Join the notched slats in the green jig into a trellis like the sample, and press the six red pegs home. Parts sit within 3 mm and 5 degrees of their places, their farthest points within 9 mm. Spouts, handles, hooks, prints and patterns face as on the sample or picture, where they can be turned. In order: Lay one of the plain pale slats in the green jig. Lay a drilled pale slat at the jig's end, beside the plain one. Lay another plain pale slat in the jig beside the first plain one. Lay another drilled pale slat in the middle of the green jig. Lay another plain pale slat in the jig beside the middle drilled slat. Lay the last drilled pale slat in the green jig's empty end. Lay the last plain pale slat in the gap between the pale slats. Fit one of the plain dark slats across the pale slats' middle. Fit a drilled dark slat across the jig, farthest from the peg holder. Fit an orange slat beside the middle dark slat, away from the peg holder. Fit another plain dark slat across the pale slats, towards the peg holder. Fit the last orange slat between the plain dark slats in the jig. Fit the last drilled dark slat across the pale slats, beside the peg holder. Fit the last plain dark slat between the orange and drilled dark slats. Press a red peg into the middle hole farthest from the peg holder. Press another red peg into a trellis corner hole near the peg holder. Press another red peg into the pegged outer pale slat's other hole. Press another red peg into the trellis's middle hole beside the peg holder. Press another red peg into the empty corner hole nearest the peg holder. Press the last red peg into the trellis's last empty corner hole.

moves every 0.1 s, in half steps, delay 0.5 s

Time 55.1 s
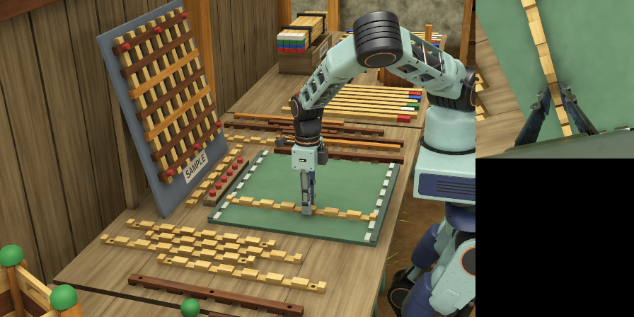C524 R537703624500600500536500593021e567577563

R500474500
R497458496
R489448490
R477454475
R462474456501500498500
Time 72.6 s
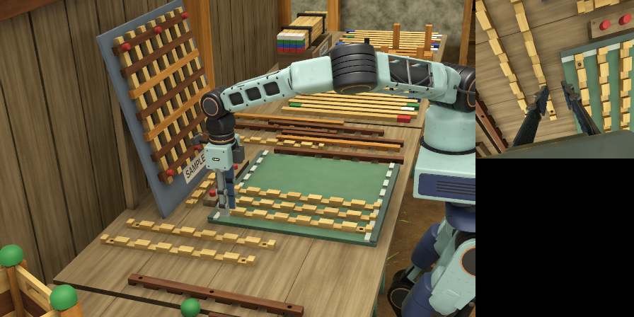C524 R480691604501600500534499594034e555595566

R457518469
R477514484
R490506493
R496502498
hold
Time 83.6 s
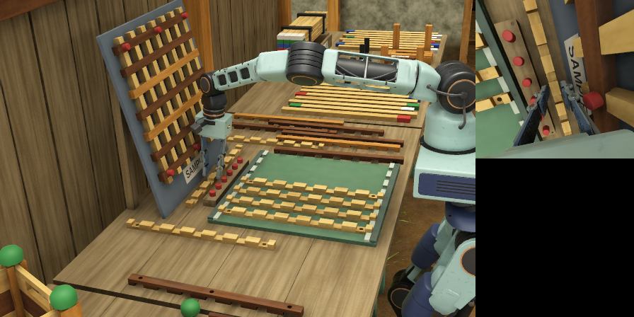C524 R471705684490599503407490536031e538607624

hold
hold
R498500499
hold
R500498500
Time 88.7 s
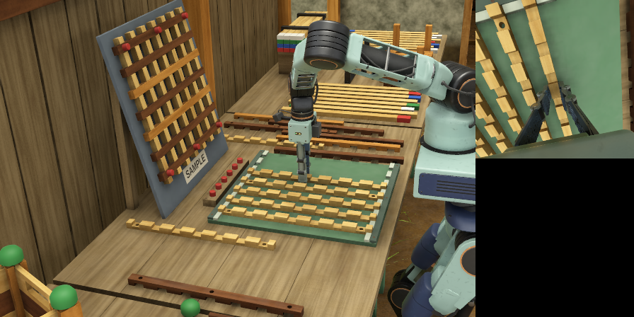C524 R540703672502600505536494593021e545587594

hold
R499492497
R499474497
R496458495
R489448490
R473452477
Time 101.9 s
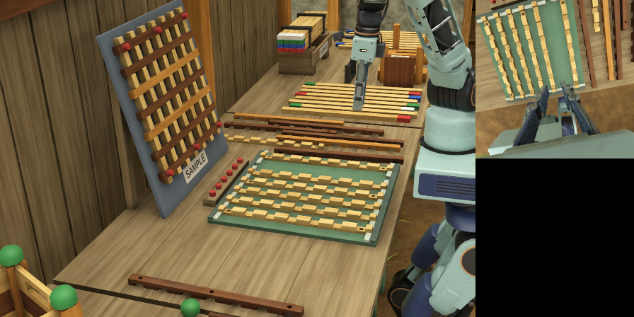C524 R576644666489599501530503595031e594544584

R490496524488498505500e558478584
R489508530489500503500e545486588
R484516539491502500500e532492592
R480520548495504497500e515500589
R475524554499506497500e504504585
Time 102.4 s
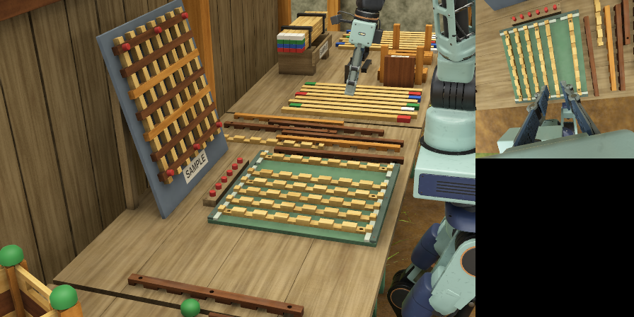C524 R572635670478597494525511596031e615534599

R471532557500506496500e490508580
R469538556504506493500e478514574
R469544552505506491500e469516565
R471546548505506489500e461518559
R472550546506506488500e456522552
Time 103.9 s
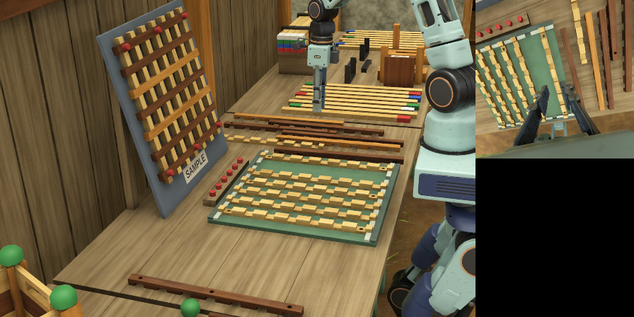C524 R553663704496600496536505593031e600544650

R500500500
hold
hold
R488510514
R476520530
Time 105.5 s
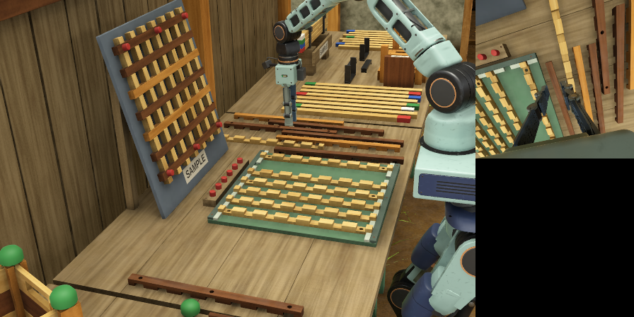C524 R531683733500600499536501593031e578575674

R495504506
hold
hold
R498518499502500501500
R496536498
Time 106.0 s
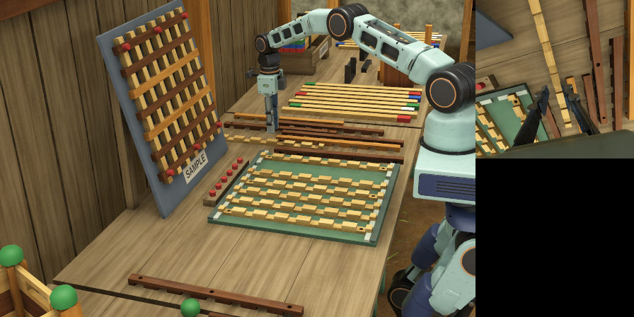C524 R520694747500600499536501593031e572598682

R499542497
R500538500
R500532500
R500526500
R500516500
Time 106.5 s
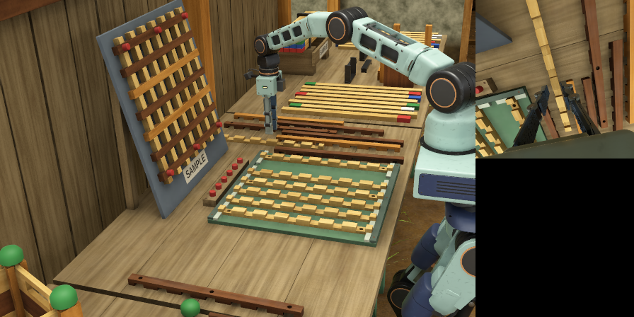C524 R519697747500600500536500593031e571599682

hold
hold
R500498500500500500480
hold
R500500500
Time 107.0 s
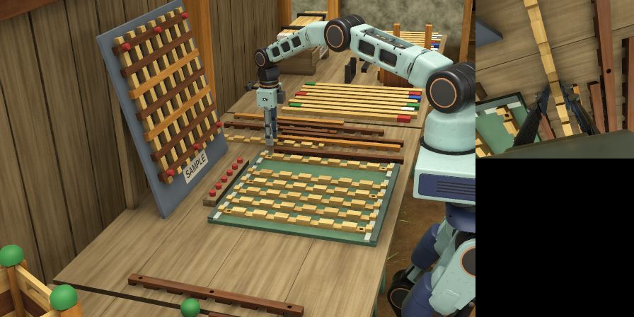C524 R519706747500600500536500593031e571604683

hold
hold
hold
R500498500
R500480500
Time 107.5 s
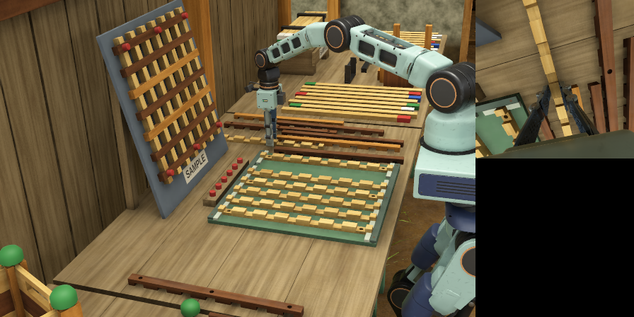C524 R519706747500600500536500593021e571604683

R500460500
R508442497
R520438492
R541452485
R563474474
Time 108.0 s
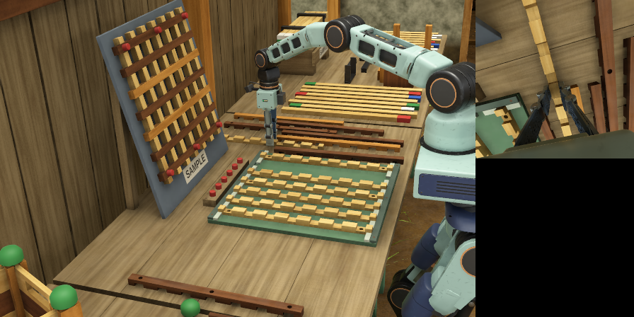C524 R519705747500600500536500593021e571603683

R581492460
R592496448
R590498434
R582500423
R569502414
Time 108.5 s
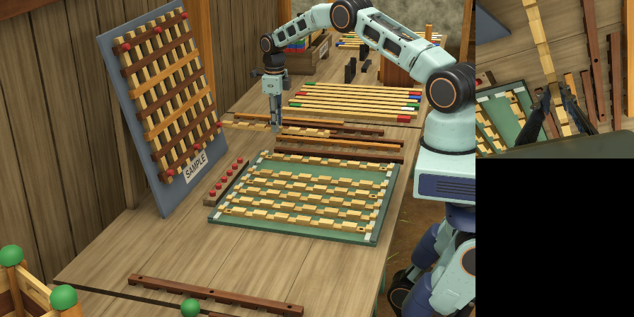C524 R527692744499600501536500593021e576585680

R560502405
R546500396
R532498393
R520500391
R513504390
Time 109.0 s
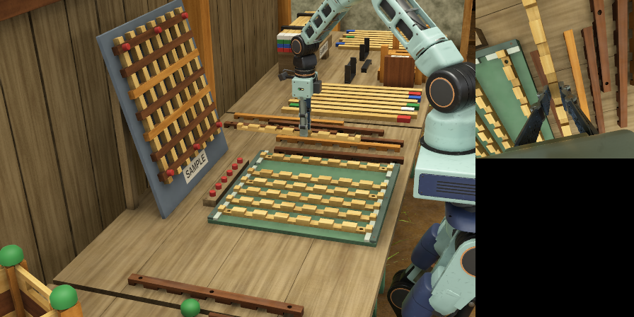C524 R550692725499600501536499593021e588563671

R508512396
R503522410
R502530434
R502530461
R501518485
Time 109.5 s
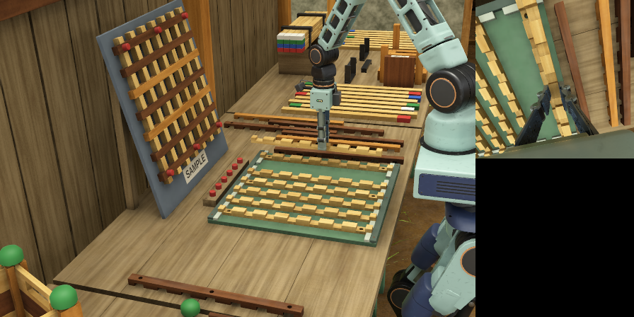C524 R558692696499600501536499593021e591551656

hold
R500500500
hold
hold
R500504500500498500500
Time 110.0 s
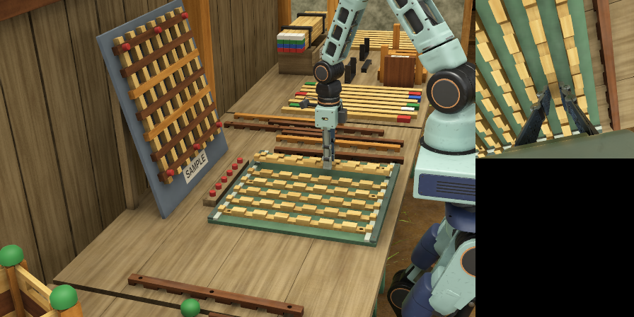C524 R559699680500600501536499593021e587551652

R500508500
R499512502
R498514504
R500512500
R502508496
R502506496
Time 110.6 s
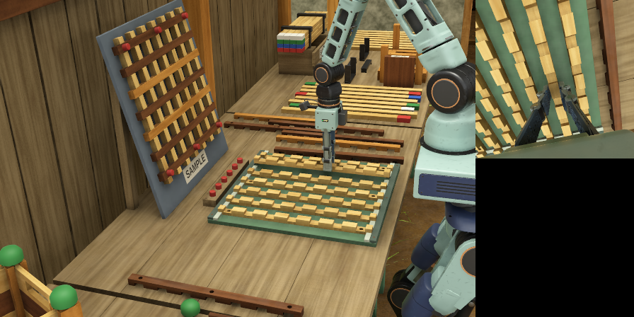C524 R559700680500600500536500593021e587551653

R500506500
hold
hold
R500504500500498500513
hold
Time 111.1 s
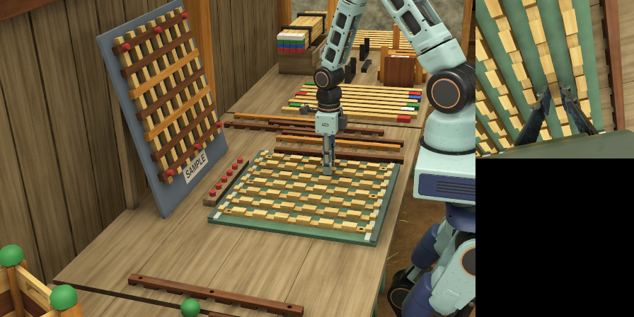C524 R559703680500600501536500593021e585553654

hold
hold
R500496500
R500482500
R501464503
R502454510
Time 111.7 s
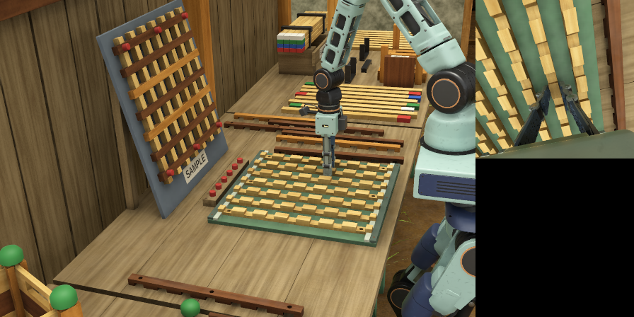C524 R559704680500600500535500594034e584554655

R502452523
R503466547
R507486571500498500500
R508498590
R510500599500498500500
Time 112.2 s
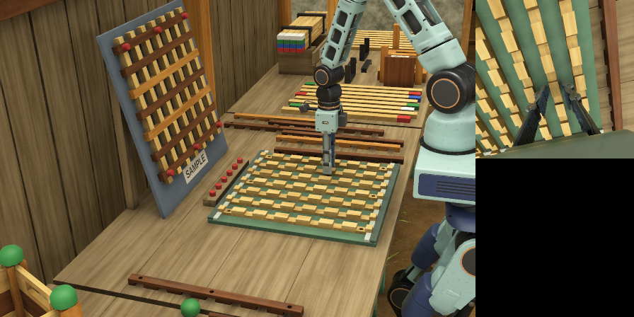C524 R559698681500600501535500594034e588550652

R511502598500496500500
R510506590
R506510568
R504512545
R503508521
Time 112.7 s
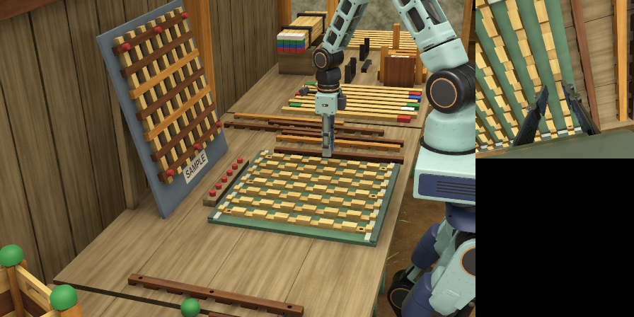C524 R560692698500600500534500594034e593552659

hold
R500500500
hold
hold
hold
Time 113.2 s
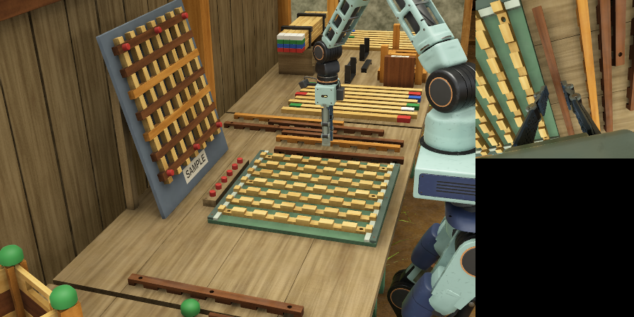C524 R563694717500600500532500595034e594558669

R500514500
R499530502
R499540502
R499540502
R500536500
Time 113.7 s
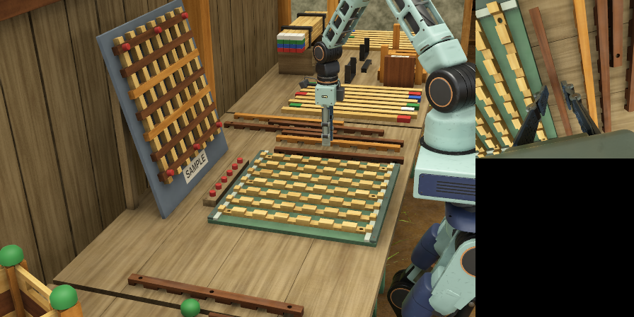C524 R563695717500600500532500595034e594558669

R500528500
R500516500
hold
hold
R501498498500500500477
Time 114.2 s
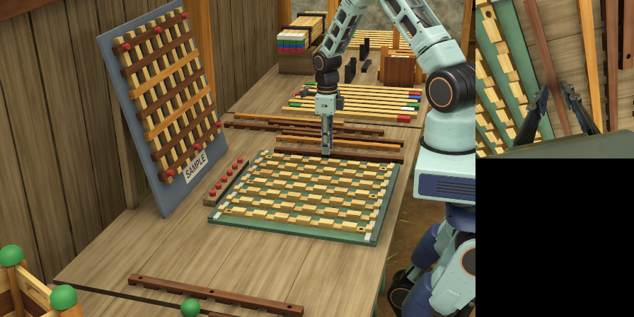C524 R563704718500600500533500595034e591564673

hold
hold
hold
hold
hold
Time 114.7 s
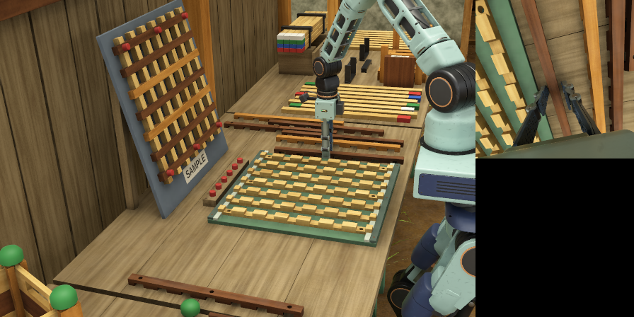C524 R563706718500600500533500595031e590565674

R498498499
R498482499
R500464500
R498446495500496500500
R496440487500490500500
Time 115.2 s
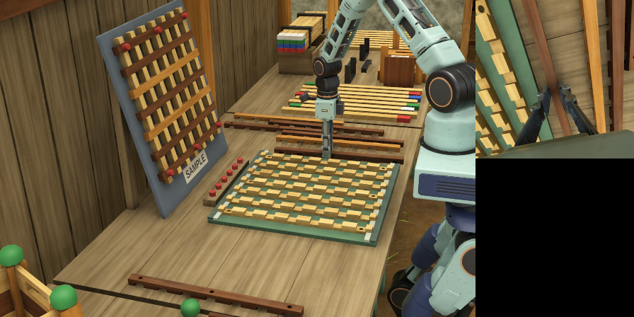C524 R563706718500600500532500595021e590565674

R490454470500480500500
R486472457498470499500
R482488451498464499500
R482496448498462499500
R482500448500464500500
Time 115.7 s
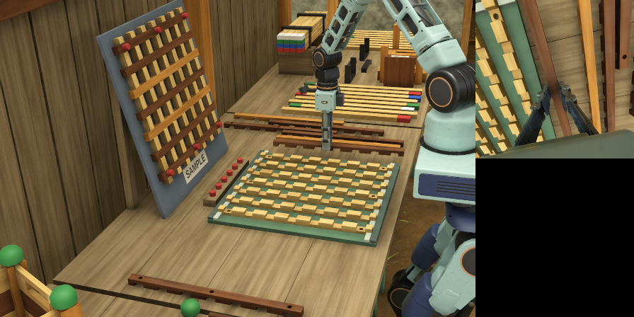C524 R562696716499600501529499596021e593558669

R483500446500464500500
R483500449498464499500
R483500449498466499500
R482500448497466501500
R482498448499464502500
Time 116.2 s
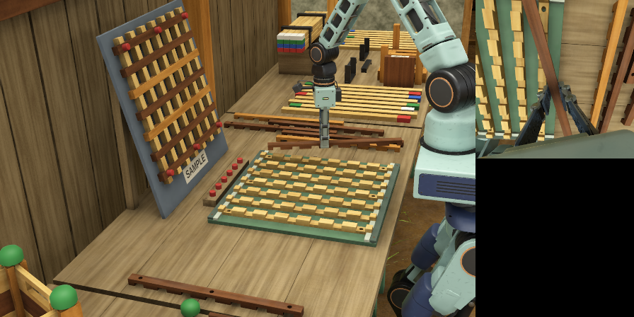C524 R557692703500600500497500600021e594553662

R481498450500464500500
R483500449500464500500
R483500449500464500500
R483500446500464500500
R482500448498466499500
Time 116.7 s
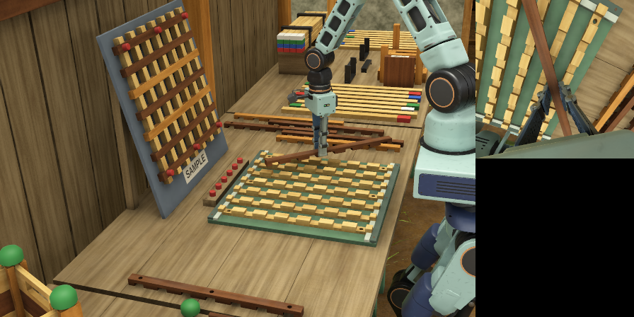C524 R552692689499600500463500593021e594550658

R482500448498464499500
R482500448500464500500
R483500449500464500500
R482500448499464502500
R482502448497464501500
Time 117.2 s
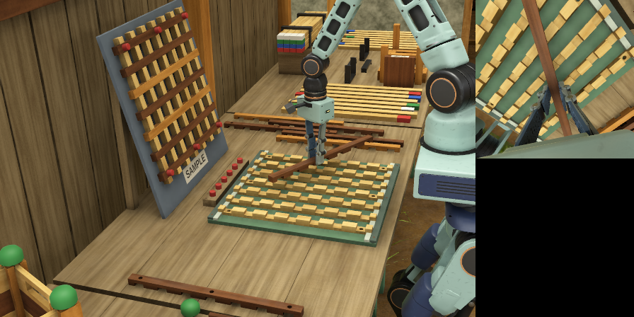C524 R547692674500600500434500575021e591549653

R481506441500466500500
R480512438500472500500
R482518448500484500500
R488520467
R495514484
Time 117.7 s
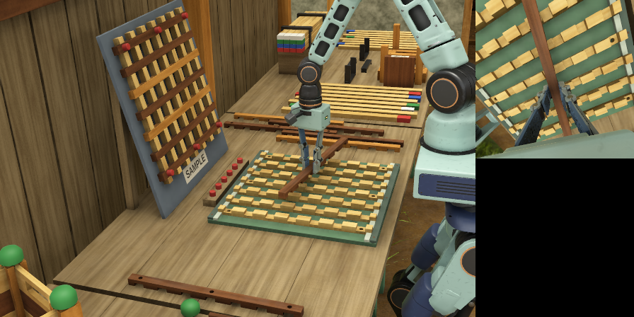C524 R542692660499600500412500548021e589548649

R498504495500500500500
hold
hold
R500504496
R499508493
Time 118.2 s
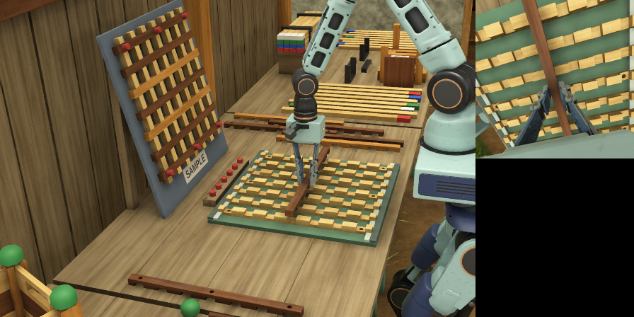C524 R538696648500600500407500536021e582550646

R501510494
R501510498
R500510500
R499510502
R500514500499498502500
R500516500
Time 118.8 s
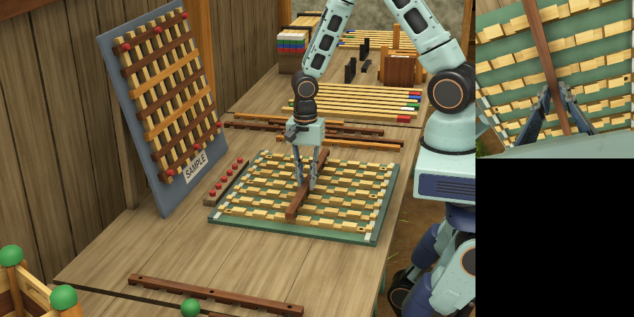C524 R538698647500600500407500536021e581551646

R500516500
R498516499
R498512499
hold
hold
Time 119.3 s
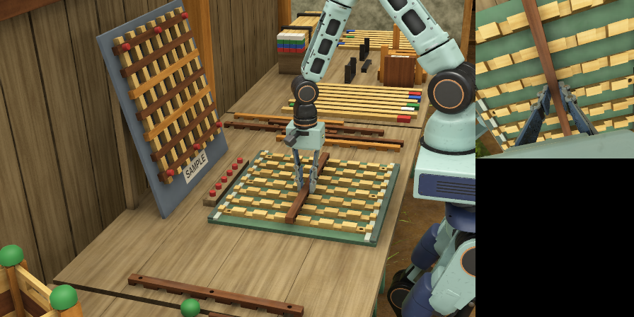C524 R538701647499600500407499536021e579553646

R500502500500500500513
hold
hold
hold
hold
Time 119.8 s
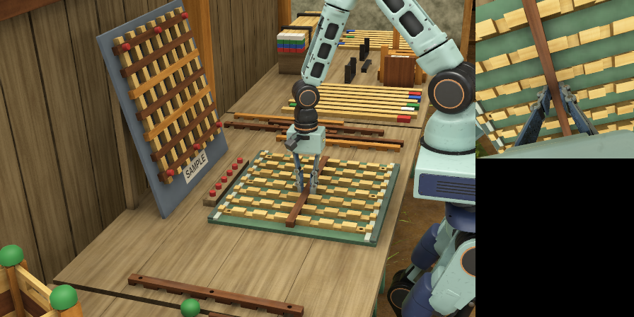C524 R538703647499600499407499536021e577554647

hold
R500490500
R500474500
R497456496500502500500
R495444488500504500500
R486450470501510498500
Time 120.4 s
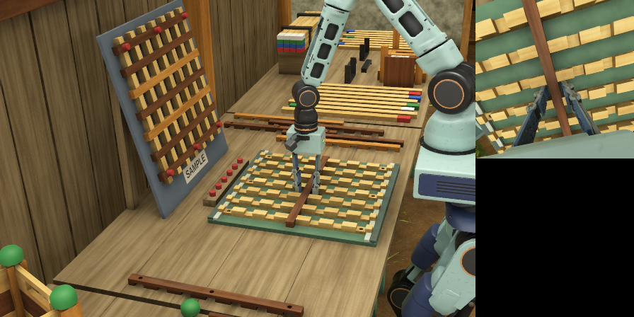C524 R538703647499600499407500536034e577554647

R474468449501518498500
R464484434500526500500
R459494425500532500500
R459498421500536500500
R459500421500536500500
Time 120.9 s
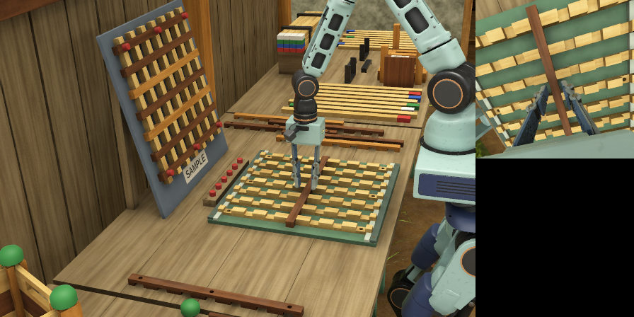C524 R538693645499600500408499538034e584548643

R459500423500536500500
R458502420499536502500
R458502420499536502500
R459500423500536500500
R459500421500536500500
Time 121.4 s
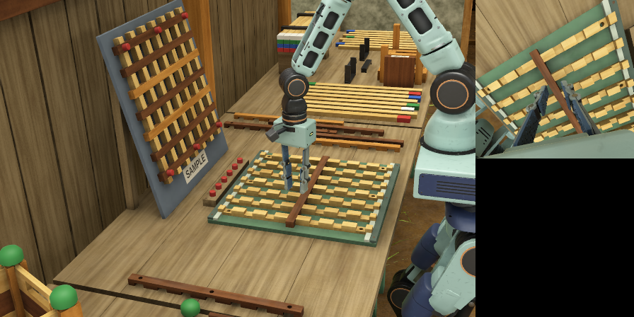C524 R527690626499600500422499562034e577548630

R458500420499538502500
R459500421499536502500
R459500423500536500500
R458500420500536500500
R458500420499536502500
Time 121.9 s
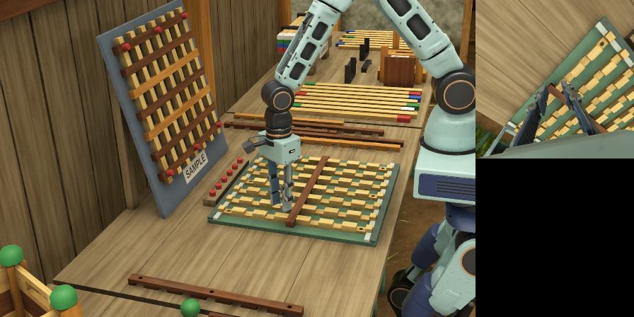C524 R516690604500600500448500585034e569552616

R459500421499536502500
R459500421502536501500
R458500420502538501500
R459500423499536502500
R459500423499536502500
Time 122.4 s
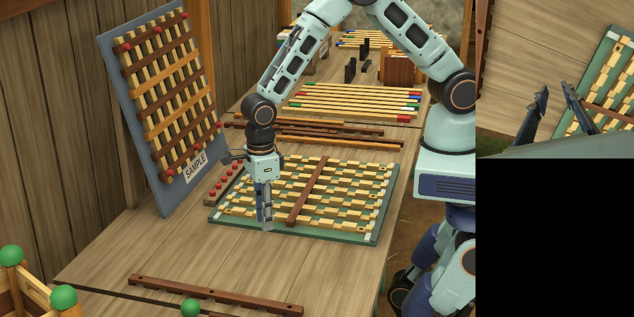C524 R504690582500600500480500598034e563559602

R459500418499536502500
R459504418499530502500
R457508417499524502500
R461514431499516502500
R473518452
